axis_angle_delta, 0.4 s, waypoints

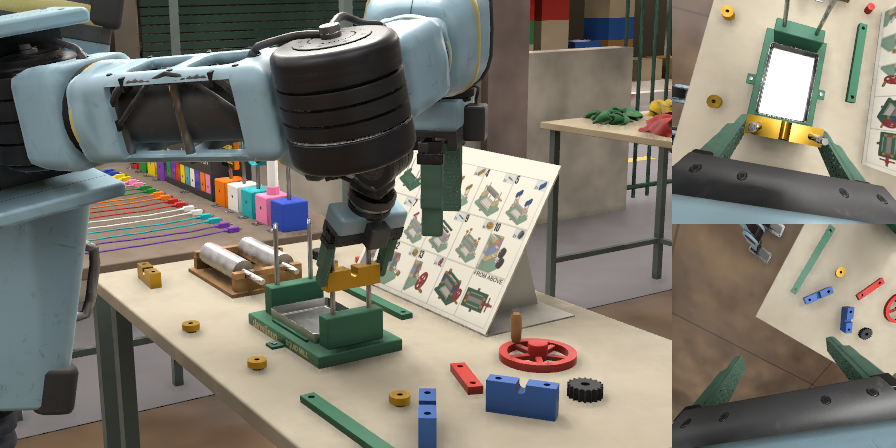R 399 -356 319, 0 0 -100, 72 70 0, 110. L 532 55 134, 1 43 -90, 100 -1 0, 92. Base. Camera -203 -1179 544, 49 84 -23, 86 -50 -2

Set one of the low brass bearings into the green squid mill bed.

right position: 0.0 0.0 -0.1; rotation: 0.14 0.99 -0.02 0.1
left position: -0.1 -0.2 -3.6; rotation: 0.03 0.01 -1.00 0.5; gripper: 8.2
base: 0.0 0.0 0.0
